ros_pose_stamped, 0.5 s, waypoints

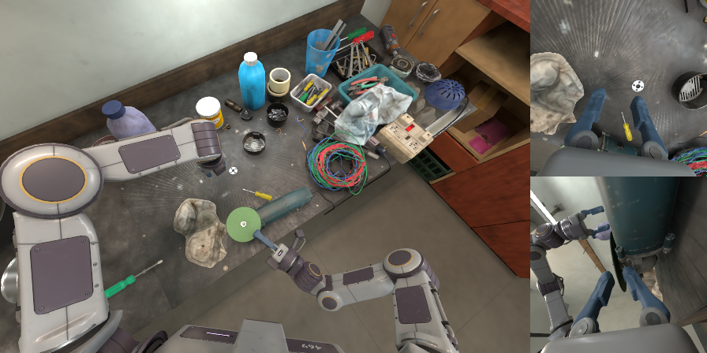R 268 32 69, 53 85 4, 2 4 -100, 13. L 451 188 112, 10 12 -99, 74 -67 -1, 36. Base. Camera 216 6 690, 36 4 -93, 11 -99 0
right_pose: {position: {x: 0.2684, y: 0.0320, z: 0.0689}, orientation: {x: -0.665, y: 0.192, z: -0.200, w: 0.693}}
right_gripper: {position: 0.0130}
left_pose: {position: {x: 0.4511, y: 0.1880, z: 0.1115}, orientation: {x: -0.911, y: -0.406, z: -0.070, w: 0.035}}
left_gripper: {position: 0.0360}
base: {forward: 0.0000, left: 0.0000, turn_left: 0.000}

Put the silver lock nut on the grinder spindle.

right_pose: {position: {x: 0.2684, y: 0.0321, z: 0.0689}, orientation: {x: -0.665, y: 0.191, z: -0.200, w: 0.694}}
left_pose: {position: {x: 0.4920, y: 0.1556, z: 0.0346}, orientation: {x: -0.861, y: -0.504, z: -0.065, w: 0.038}}
left_gripper: {position: 0.0352}
base: {forward: 0.0000, left: -0.0001, turn_left: 0.000}
